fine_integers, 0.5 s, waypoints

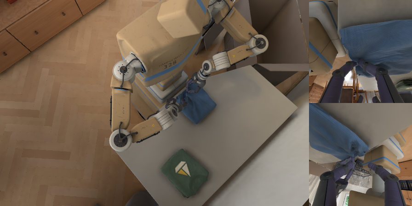R 238 -109 820, -26 57 -78, -80 -58 -15, 36, tips 0 -27 146, 0 26 146. L 229 2 758, -3 -44 -90, 100 -8 0, 0, tips 0 2 146, 0 -9 148. Base. Camera 419 -417 1941, -22 17 -96, 65 76 -2
23768,-10924,82026,-23614,11353,7135,3615,0,-2651,14593,0,2623,14636,22883,192,75820,20534,18898,-4718,0,0,207,14560,0,-915,14834,0,0,0

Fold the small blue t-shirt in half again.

23762,-10892,82033,-23637,11368,7123,3590,0,-2640,14591,0,2635,14630,22601,171,76420,20617,18875,-4869,1861,0,1924,14597,0,-1777,14648,5,57,-4
